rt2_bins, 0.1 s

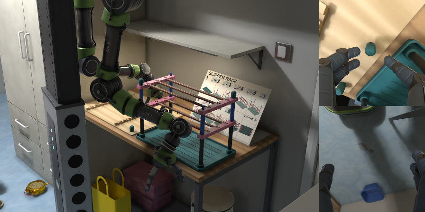R 153 -407 79, 0 0 -100, 100 0 0, 126, tips 0 -75 146, 12 74 147, -12 74 147. L 430 240 74, 0 0 -100, 71 -71 0, 39, tips 0 29 145, 12 -27 146, -12 -28 147. Base. Camera -502 -1652 1007, 42 82 -39, 89 -45 0

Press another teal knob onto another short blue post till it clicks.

0 128 128 128 128 128 128 0 128 128 128 128 128 128 128 128 128 128 128 122 128 128 128 178 128 126 128 128 129 128 128 130 128 128 128 128
